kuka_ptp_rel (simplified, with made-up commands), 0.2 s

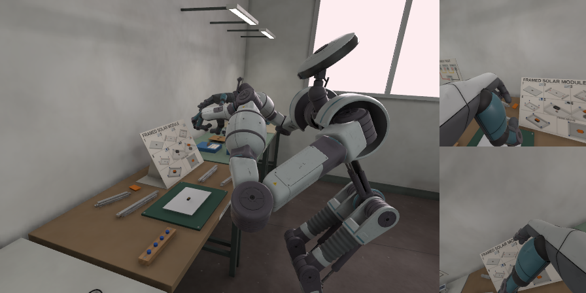R joints 24 65 30 138 -115 61 -80, 609 -338 1165, 49 76 -43, 82 -57 -9, 119, tips 21 -14 152, 30 130 154, 6 130 155. L joints 91 33 -49 140 32 -102 91, 618 -10 1107, 31 -43 -85, -95 -20 -24, 23, tips 24 -27 133, 25 -88 135, 8 -54 93. Torso joints 396. Camera 549 1076 1385, 0 -95 -30, -100 -1 4

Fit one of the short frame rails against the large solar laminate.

L: PTP_REL {A1 0.05, A2 -2.20, A3 -4.76, A4 -0.04, A5 -1.23, A6 0.63, A7 -2.75}
L: GRIP(23.2)
L: SET_index({index_x -1.0, index_y 0.0, index_z 0.1})
